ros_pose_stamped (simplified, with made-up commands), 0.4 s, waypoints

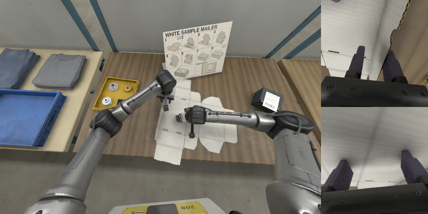R 422 -172 20, 30 5 -95, -16 99 0, 93. L 518 -59 79, -2 -5 -100, 28 96 -5, 37. Base. Head -4 66. Camera 220 -4 644, 41 -3 -91, -7 -100 0
right_pose: {position: {x: 0.4217, y: -0.1718, z: 0.0199}, orientation: {x: -0.077, y: 0.985, z: 0.012, w: 0.155}}
right_gripper: {position: 0.0931}
left_pose: {position: {x: 0.5184, y: -0.0592, z: 0.0786}, orientation: {x: -0.141, y: -0.990, z: 0.025, w: 0.006}}
left_gripper: {position: 0.0370}
base: {forward: 0.0000, left: 0.0000, turn_left: 0.000}
head: {pan: -0.071, tilt: 1.152}

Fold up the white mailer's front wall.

right_pose: {position: {x: 0.4213, y: -0.1720, z: 0.0118}, orientation: {x: -0.075, y: 0.985, z: 0.012, w: 0.154}}
right_gripper: {position: 0.0936}
left_pose: {position: {x: 0.5296, y: -0.0564, z: 0.0435}, orientation: {x: -0.141, y: -0.990, z: -0.006, w: -0.001}}
left_gripper: {position: 0.0152}
base: {forward: 0.0000, left: 0.0002, turn_left: 0.000}
